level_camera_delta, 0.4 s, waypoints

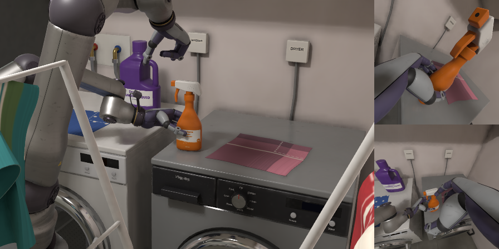R -66 255 1290, -34 86 38, 79 4 61, 50, tips 16 2 136, 27 101 138, 5 36 99, -11 31 88. L 12 508 1420, 81 35 -47, -51 1 -86, 47, tips 17 -21 137, 26 -85 138, 5 -84 138, -14 -80 134. Camera 574, 1 33 95, 100 -2 0

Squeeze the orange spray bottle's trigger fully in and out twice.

R500500500500500500501t500500500i500500500m500500499r500500500 L500503500500500500485t504462488i498522495m500516495r500506499
